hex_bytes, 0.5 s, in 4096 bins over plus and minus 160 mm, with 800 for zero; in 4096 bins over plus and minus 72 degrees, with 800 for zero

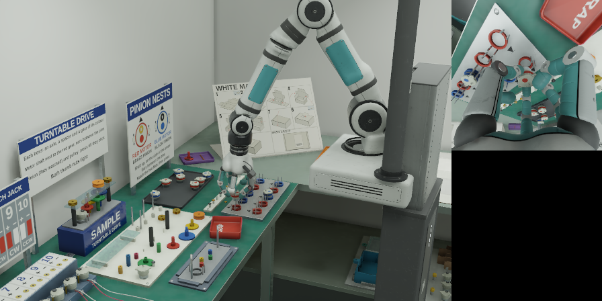R 36 818 1801, -6 99 9, -86 -9 49, 28, tips 0 -21 146, 26 -8 109, 14 17 146, -13 18 147, -26 -8 109. Camera 885, 0 35 94, 100 0 0

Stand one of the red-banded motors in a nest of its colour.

8087DF86F800800800EA7800800800800800800800800800800800800800800800
